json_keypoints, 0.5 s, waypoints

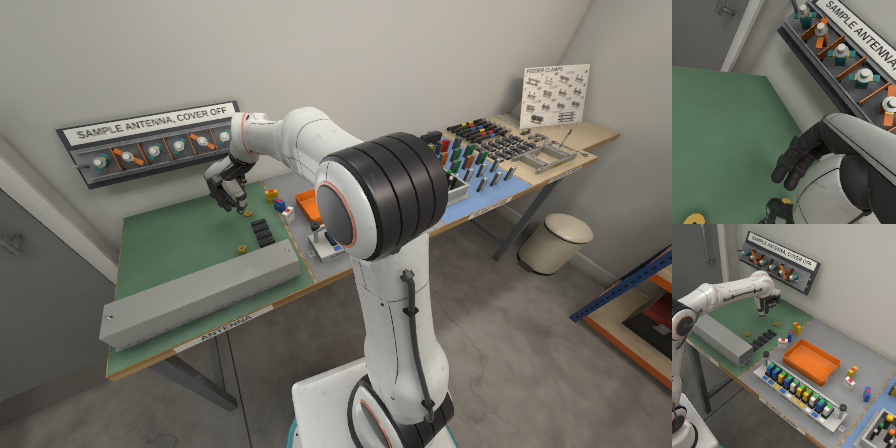R 660 240 109, 2 -1 -100, 74 68 1, 20, tips 22 48 174, 33 88 177, 9 90 176, -14 57 92, -30 56 83. Base. Camera 18 131 611, 67 -23 -71, -32 -95 0
{"arm": {"points": [656.7, 241.9, 228.5, 644.8, 226.7, 108.4, 674.4, 254.0, 108.7], "thumb": [22.2, 47.6, 174.2], "index": [32.8, 88.3, 176.5], "middle": [9.0, 90.1, 176.1], "ring": [-13.8, 57.0, 91.8], "little": [-30.1, 55.8, 82.8]}, "base": [0.0, 0.0, 0.000]}

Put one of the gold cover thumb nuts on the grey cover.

{"arm": {"points": [736.2, 208.5, 182.5, 721.9, 187.8, 62.1, 753.9, 231.6, 63.0], "thumb": [21.3, 37.8, 176.2], "index": [33.6, 94.1, 177.8], "middle": [9.0, 94.3, 177.4], "ring": [-13.8, 57.3, 93.7], "little": [-29.9, 55.7, 84.7]}, "base": [-0.2, -0.4, 0.000]}
